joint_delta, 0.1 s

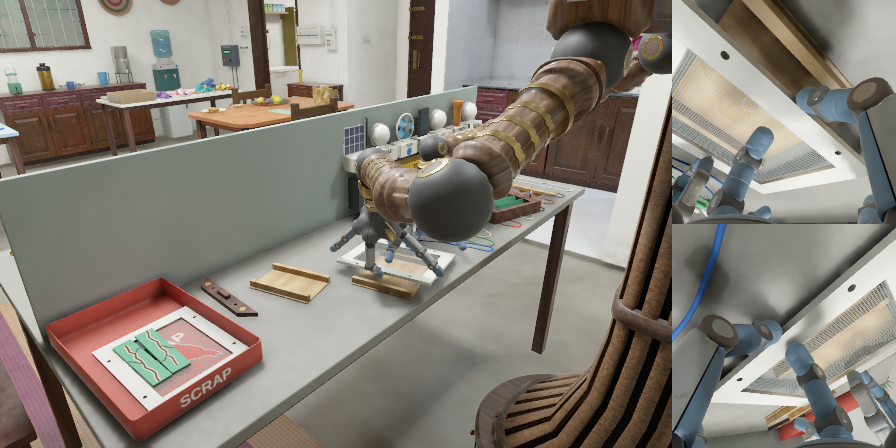R joints 22 59 -99 101 73 -60 -29, 496 202 828, -16 50 -85, -26 81 52, 12, tips 0 -16 179, 146 0 158, 1 15 179, -146 0 158. L joints 97 73 -114 129 69 -73 -36, 435 386 849, 7 -22 -97, -30 93 -23, 37, tips 0 29 179, 146 0 157, 0 -28 178, -145 0 159. Torso joints 363. Base. Camera -244 1143 1397, 69 -61 -39, -67 -74 -3

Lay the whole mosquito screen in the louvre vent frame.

R497500501499499500502501t500500500i500500500m500501501r501500500 L499500501502500499503499t500498499i499500501m500500500r498500499 B500500500
